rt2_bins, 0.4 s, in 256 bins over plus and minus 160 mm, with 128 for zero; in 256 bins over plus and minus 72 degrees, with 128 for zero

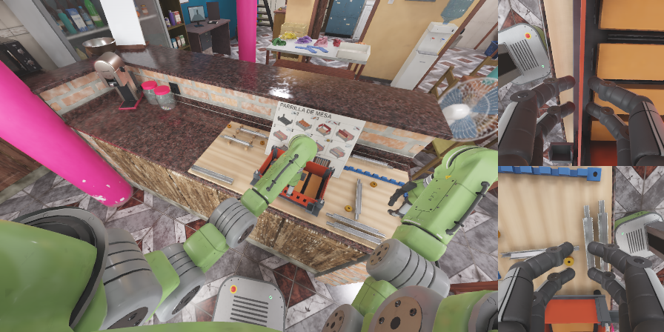R 440 -461 1112, 0 0 -100, -94 33 0, 16, tips 18 -16 147, 18 16 147, -18 16 147, -18 -16 147. L 510 -87 1034, 0 2 -100, 94 -34 0, 14, tips 18 15 146, 18 -15 146, -18 -15 146, -18 14 146. Base. Camera 109 10 1663, 62 11 -78, 17 -99 0

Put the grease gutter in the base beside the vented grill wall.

0 128 128 128 128 128 128 223 128 128 128 128 128 128 128 128 128 128 128 128 128 128 137 128 128 128 223 128 128 128 128 129 128 128 128 128 128 127 129 128 128 128
